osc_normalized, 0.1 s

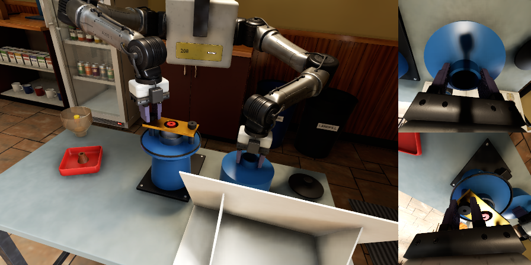R 578 -116 229, 0 0 -100, -64 77 0, 24. L 585 191 99, 0 0 -100, 22 98 0, 57. Camera 1156 25 552, -84 0 -54, -4 100 6

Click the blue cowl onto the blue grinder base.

[0.000, 0.000, 0.000, 0.000, 0.000, -0.324, 0.71, 0.000, 0.000, 0.000, 0.000, 0.000, 0.000, 0.02]
